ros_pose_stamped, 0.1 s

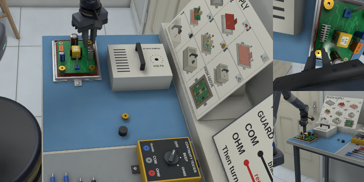R 481 99 39, 0 0 -100, -71 -70 0, 18. Base. Camera 654 -848 886, 1 67 -74, 98 12 13
pose: {position: {x: 0.4810, y: 0.0995, z: 0.0390}, orientation: {x: 0.922, y: -0.388, z: 0.000, w: 0.002}}
gripper: {position: 0.0185}
base: {forward: 0.0000, left: 0.0000, turn_left: 0.000}

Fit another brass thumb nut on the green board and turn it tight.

pose: {position: {x: 0.4812, y: 0.0989, z: 0.0384}, orientation: {x: 0.790, y: -0.613, z: -0.001, w: 0.002}}
gripper: {position: 0.0000}
